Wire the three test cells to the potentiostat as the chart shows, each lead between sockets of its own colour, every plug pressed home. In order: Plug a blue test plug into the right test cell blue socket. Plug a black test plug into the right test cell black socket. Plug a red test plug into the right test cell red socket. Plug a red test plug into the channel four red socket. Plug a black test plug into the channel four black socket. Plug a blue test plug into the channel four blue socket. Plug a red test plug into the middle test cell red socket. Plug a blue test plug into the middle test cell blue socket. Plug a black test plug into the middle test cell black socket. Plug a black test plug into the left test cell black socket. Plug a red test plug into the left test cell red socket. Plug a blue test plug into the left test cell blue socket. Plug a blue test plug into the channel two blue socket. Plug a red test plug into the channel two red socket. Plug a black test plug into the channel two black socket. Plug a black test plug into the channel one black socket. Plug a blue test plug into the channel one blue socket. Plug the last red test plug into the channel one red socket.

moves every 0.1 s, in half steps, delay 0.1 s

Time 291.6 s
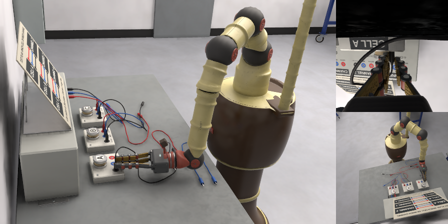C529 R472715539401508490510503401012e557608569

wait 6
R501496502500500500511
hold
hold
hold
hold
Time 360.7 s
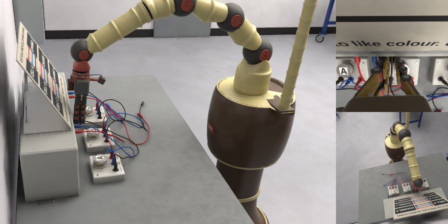C529 R427692579493600498467500594011e521578613

R499494502
hold
hold
R501492502497500503500
R503492503
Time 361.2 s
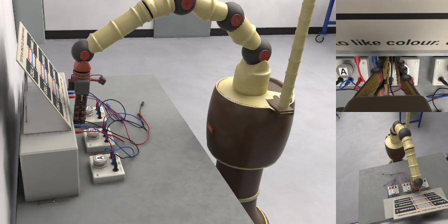C529 R427692579492600497467500594011e522577614

R505492503
R505492503499500502500
hold
hold
R503496503
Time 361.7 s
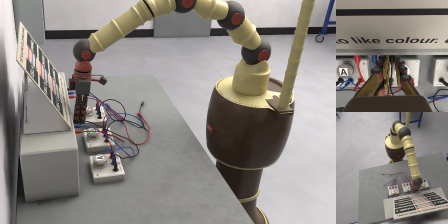C529 R427692579490599496467500595011e523575614

hold
hold
hold
R501496502
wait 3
R501496502500500500511
hold
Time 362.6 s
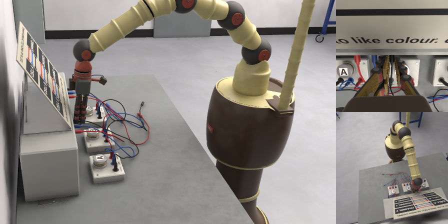C529 R427692579490599496467500595011e523575614

hold
hold
R503498503
hold
hold
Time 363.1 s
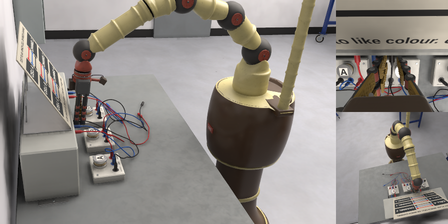C529 R427692579491599496467500595023e522575614

hold
R509470505500500500507
R518442511500502500500
R532422529500510500500
R546428554501522498500
